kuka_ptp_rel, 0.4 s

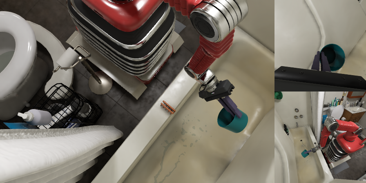R joints 7 65 112 -1 -71 64, 713 -82 671, 95 -11 -29, -31 -41 -86, 6. Camera 412 -389 1749, -8 11 -99, 78 63 0

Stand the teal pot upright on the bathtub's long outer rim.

PTP_REL {A1 -3.52, A2 -6.22, A3 7.16, A4 0.40, A5 16.49, A6 -24.35}
GRIP(0.3)
